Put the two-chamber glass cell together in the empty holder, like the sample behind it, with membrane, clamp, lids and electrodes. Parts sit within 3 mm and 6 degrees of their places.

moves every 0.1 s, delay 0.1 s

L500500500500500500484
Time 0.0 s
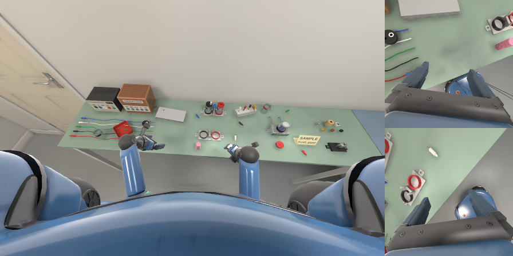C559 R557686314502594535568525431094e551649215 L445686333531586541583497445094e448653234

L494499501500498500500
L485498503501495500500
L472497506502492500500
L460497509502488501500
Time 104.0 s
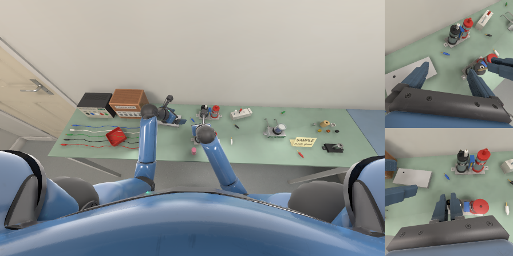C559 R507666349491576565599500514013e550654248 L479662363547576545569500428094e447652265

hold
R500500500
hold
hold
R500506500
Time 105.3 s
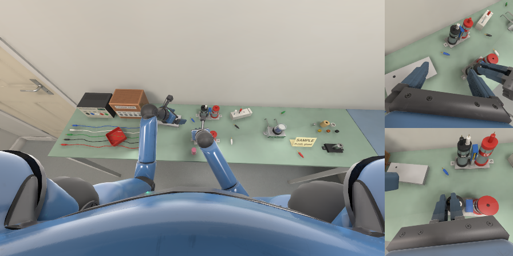C559 R507678349491576565599500514013e552654244 L479662363546576545569500428094e446652265

R501506500500500500510
hold
hold
hold
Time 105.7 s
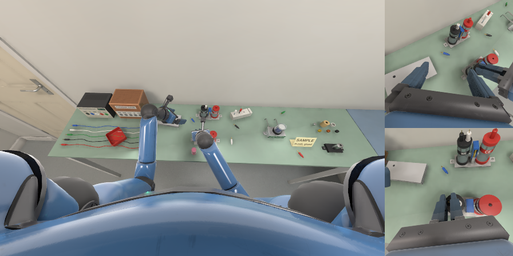C559 R508682349491576565599500514013e553654244 L479662363547576545569500428094e446652265

R500498500
R500491499
R500482500500500500508
R504476503500501500500
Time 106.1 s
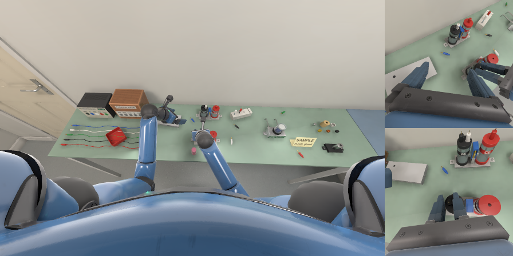C559 R508681349491576565599500514023e553654244 L479662363547576545569500428094e446652265

R512476507500504500500
R525485515500508500500
R537496522500511500500
R544502526500513500500
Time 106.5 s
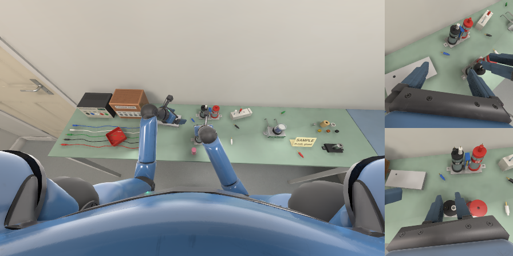C559 R514671353495576565600500508031e551654247 L479662363547576545569500428094e447652265

R546502528500514500500
R547502528500514500500
R547502528501514499500
R547503527501514499500
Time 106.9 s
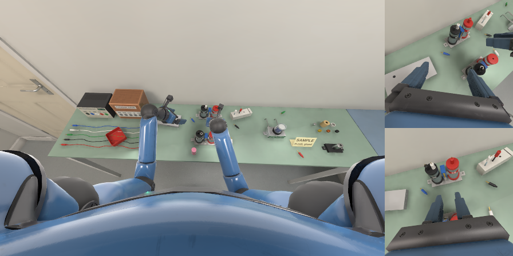C559 R534672365508576565599501488031e550653254 L479662363546576545569500428094e446652265

R547503527500514500500
R547502527500515500500
R547502527500515499500
R546503527500514499500
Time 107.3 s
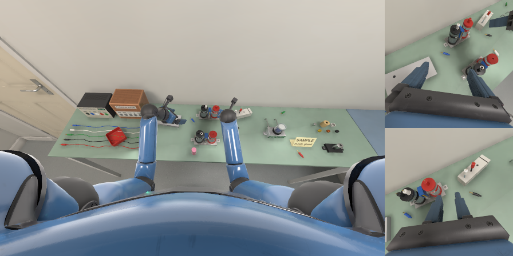C559 R555673377522576561594500466031e551651264 L479662363547576545569500428094e447652265

R545503527501513500500
R542502524501513500500
R537501521500512500500
R527501515500508500500
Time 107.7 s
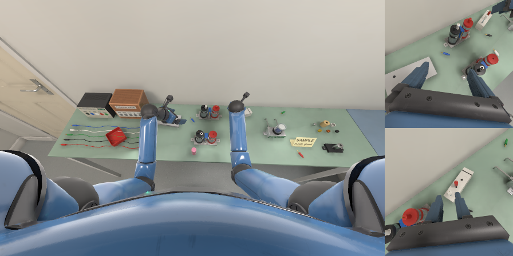C559 R575675388534576556585500448031e553647277 L479662363546576545569500428094e446652265

R517500510500505499500
R507499505
R502499501501501500500
hold
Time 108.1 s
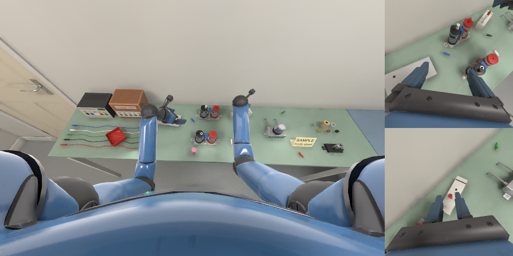C559 R583675393539576552580500440031e555644284 L479662363546577545569500428094e446652265

R499500499500500500500
hold
R500500500
hold
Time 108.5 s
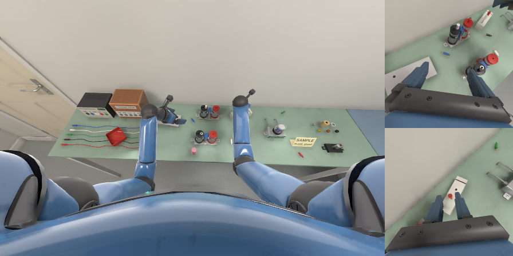C559 R583675393539575553580500440031e555644284 L479662363547576545569500428094e446652265

hold
R504506505
R508514510
R510521512
R509525512
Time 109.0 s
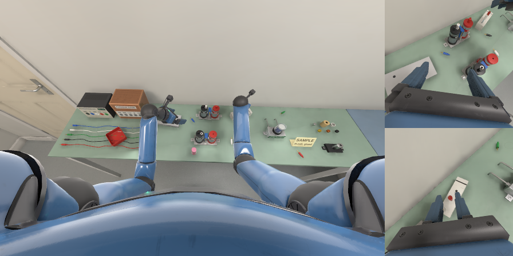C559 R585678396539575553580500440031e556643286 L479662363547576545569500428094e447652265

R505522508
R501517502
R500509499
hold
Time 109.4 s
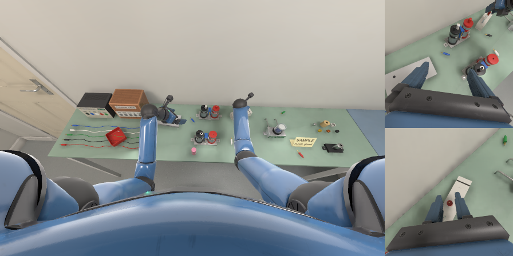C559 R588687399539576552580500440031e557642288 L479662363546577545569500428094e446652265

hold
R500500500500500500469
R500500500
hold
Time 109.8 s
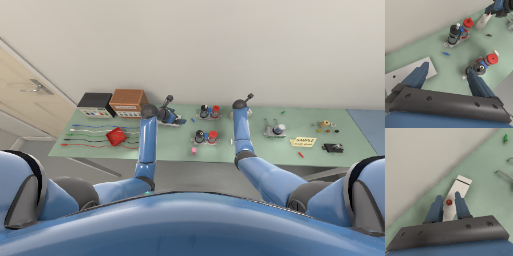C559 R588689399539575553580500440031e557642289 L479662363547576545569500428094e447652265

hold
hold
hold
hold
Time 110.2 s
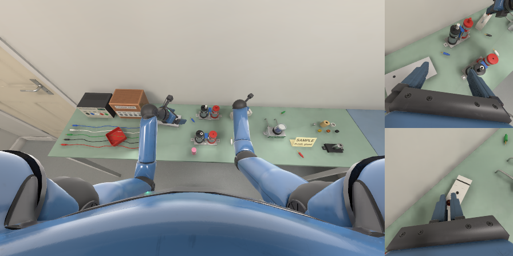C559 R588689399539575553580500440013e557642289 L479662363547576545569500428094e447652265

hold
R500491500
R500481500
R500474500
R500470499
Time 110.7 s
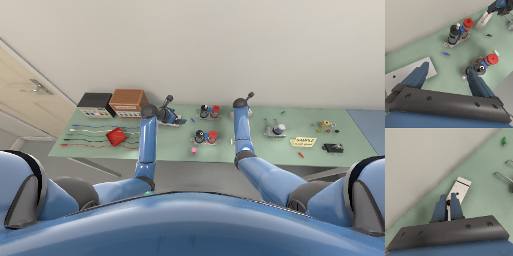C559 R588685399539575553580500440013e557642288 L479662363546577545569500428094e446652265

R498467497
R495466495500499500500
R491463490500497500500
R485460484500496500500
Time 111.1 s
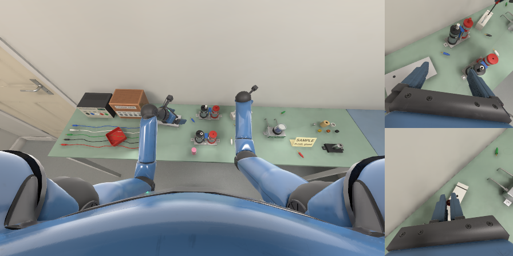C559 R587670398539575553580500441013e557642288 L479662363547576545569500428094e446652265

R478464476500495500500
R473471470500493500500
R469483465499492500500
R466494462499491500500
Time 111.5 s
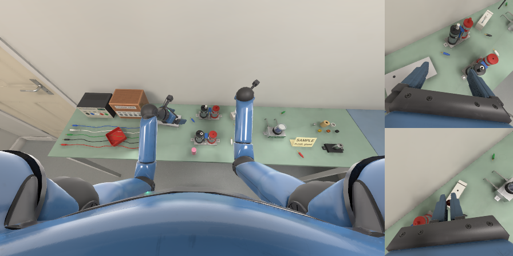C559 R579656390535575556584501446013e554645282 L479662363547577545569500428094e446652265

R465499461500491500500
R465501461500491500500
R465502461500491500500
R465501461500490500500
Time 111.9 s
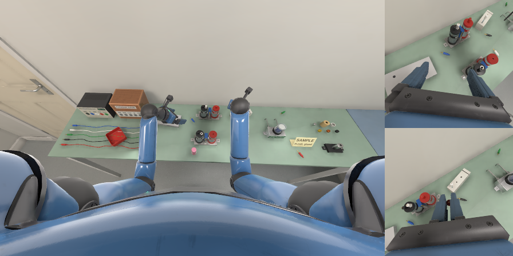C559 R562653371526575560592500460013e551651267 L479662363547576545569500428094e446652265

R465501461499490500500
R464502461499491500500
R464503461500491500500
R465505462500491501500
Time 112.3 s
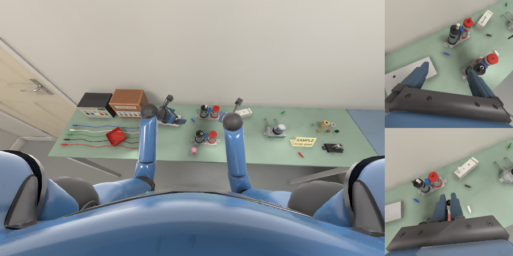C559 R547653354518575563596500473013e551653252 L479662363547576545569500428094e446652265

R470512466500492501500
R475518472499493500500
R482516481499495500500
R489511488500497500500
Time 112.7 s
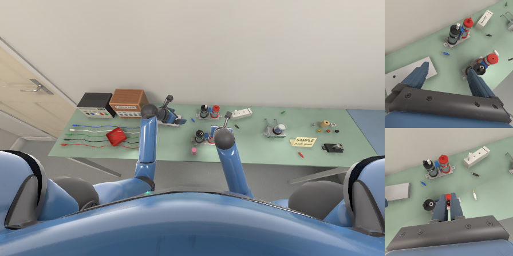C559 R533658339510575565599500485013e556653237 L479662363547576545569500428094e447652265

R495507494
hold
hold
hold
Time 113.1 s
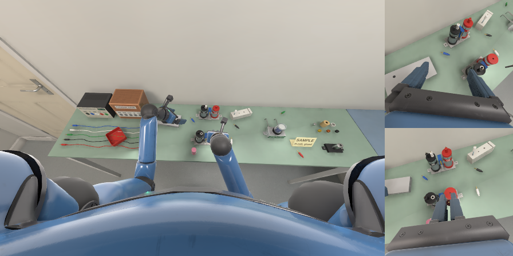C559 R530661335508575565599500488013e558653234 L479662363547576545569500428094e446652265

hold
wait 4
R501500507
R502501516
R503503523
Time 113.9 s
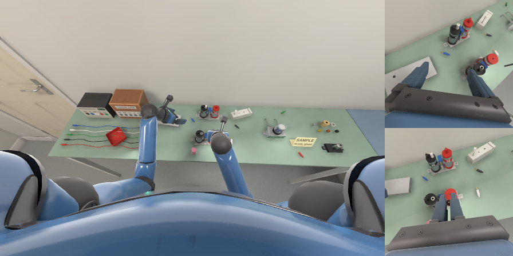C559 R531661338508575565599500488013e557653235 L479662363546576545569500428094e446652265

R503503525
R502504520
R501505512
R501504504
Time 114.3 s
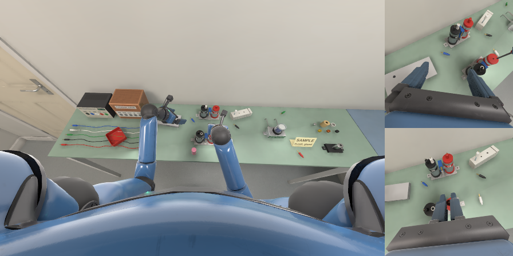C559 R532663347508575565599500488013e554654241 L479662363546577545569500428094e447652265

R500503500
R500504499
R500504500
R500504500
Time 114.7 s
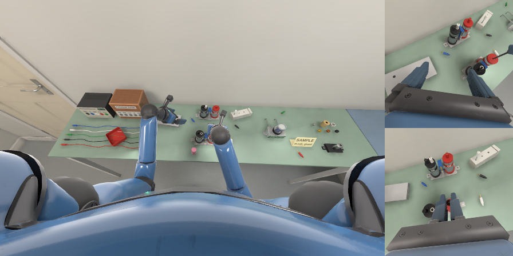C559 R532665348508575565599500488013e553654242 L479662363547576545569500428094e446652265

R500504500
R500503500
R500503500
R500502499
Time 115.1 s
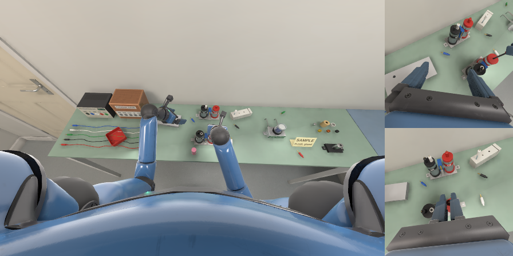C559 R532666348508575565599500488013e554654241 L479662363547576545569500428094e446652265

hold
hold
hold
R500506500
R500513500
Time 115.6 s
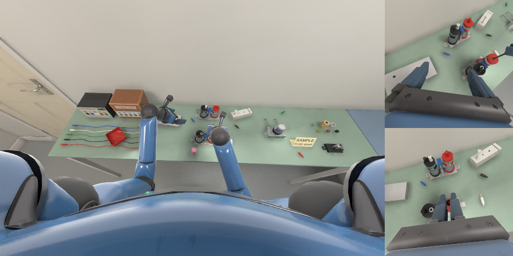C559 R532667348508575565599500488013e554654241 L479662363547576545569500428094e446652265

R500516500
R500516500
R500516500
R500516499
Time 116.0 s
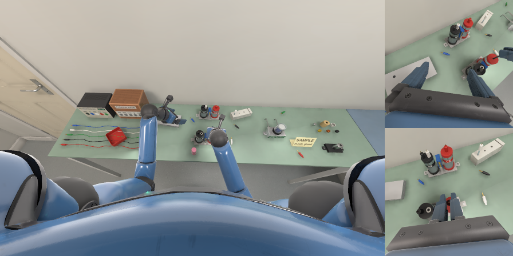C559 R532673348508575565599500488013e555654239 L479662363547576545569500428094e446652265

R500513499
R500510500
R500508500
R500507500500500500510
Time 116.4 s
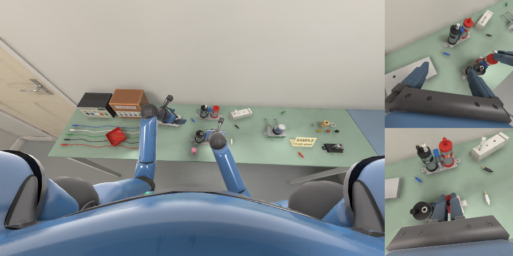C559 R532680348508575565599500488013e555653237 L479662363547576545569500428094e446652265

R500503500500500500509
hold
hold
hold
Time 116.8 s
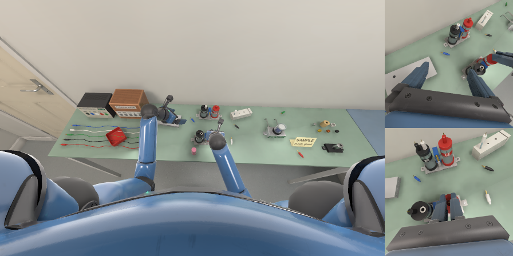C559 R532681348508575565599500488016e555653237 L479662363547576545569500428094e446652265

hold
R500498500
R500491500
R501483500500500500509
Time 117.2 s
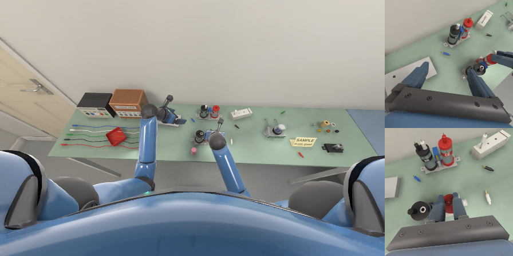C559 R532681348508575565599500488022e555653237 L479662363547576545569500428094e446652265

R504477503
R508475509500501500500
R518485519500503500500
R529497529500505500500
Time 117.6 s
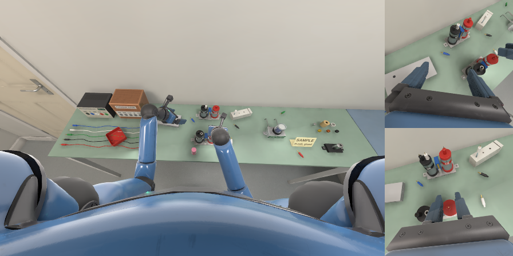C559 R535671351509575565599500487031e554654240 L479662363547576545569500428094e447652265

R535503534500506500500
R537504536501507500500
R537504536501507500500
R537504536501507500500
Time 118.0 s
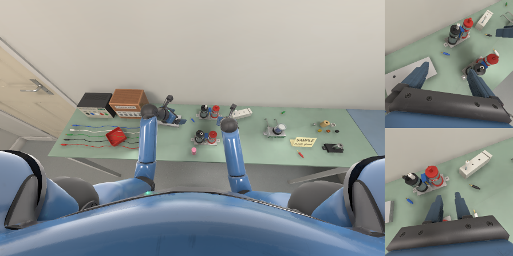C559 R550672366515575564597500477031e552653251 L479662363546576545569500428094e446652265

R537503536501507499500
R536503535500506499500
R533504532500506500500
R528503528501505500500
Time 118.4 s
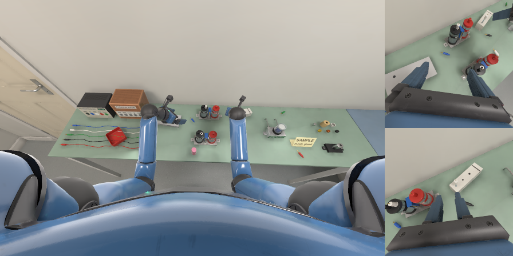C559 R565674380521575563595500469031e553651266 L479662363546576545569500428094e447652265

R520502521501504500500
R513501513
R506500506
hold
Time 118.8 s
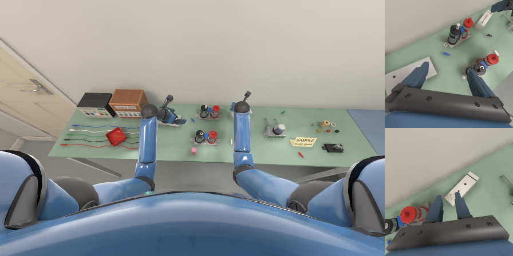C559 R575675390524575562593500463031e555648275 L479662363546577545569500428094e446652265

hold
hold
hold
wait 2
R502507506
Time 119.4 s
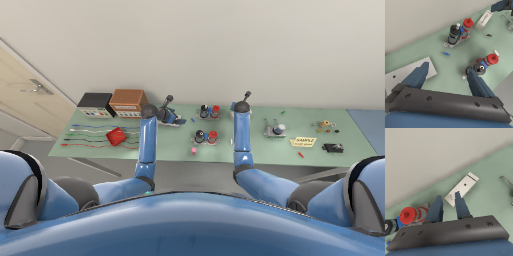C559 R575675390524574562593500463031e555648275 L479662363547576545569500428094e446652265

R505515512
R506521514
R505525513
R503522508
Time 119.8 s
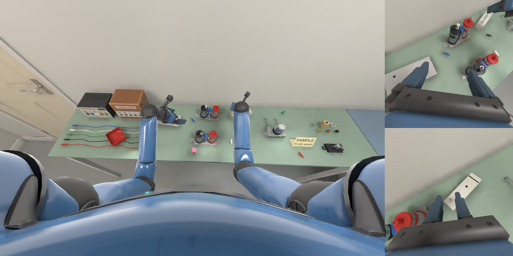C559 R577681395524574562593500463031e556647279 L479662363547576545569500428094e447652265

R501517502
R500509499
R499502499
hold
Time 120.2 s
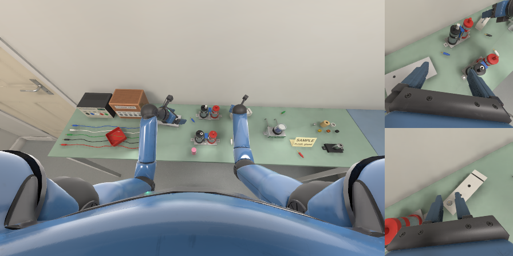C559 R578689397524574562593500463031e556646280 L479662363546577545569500428094e446652265

R500500500500501500469
hold
hold
hold
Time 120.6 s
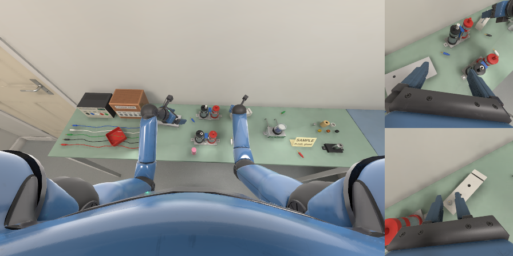C559 R577689397525574562593501462031e556646280 L479662363547576545569500428094e446652265

hold
hold
hold
hold
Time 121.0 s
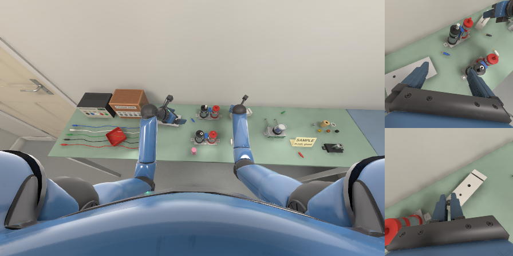C559 R577689397525574562593500463013e556646280 L479662363547576545569500428094e446652265

R500490500 L495503500
R500480499 L489507500
R499473499 L482511500
R498469499 L477514500
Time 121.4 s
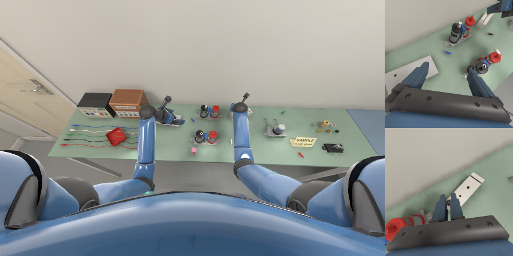C559 R577683396525574562593500463013e556646280 L476664363547576545569500428094e446652264

R493469496500501500500 L477515499
R486471490500503500500 L479515500
R475474482500507499500 L484511500
R466477476500509499500 L489506500
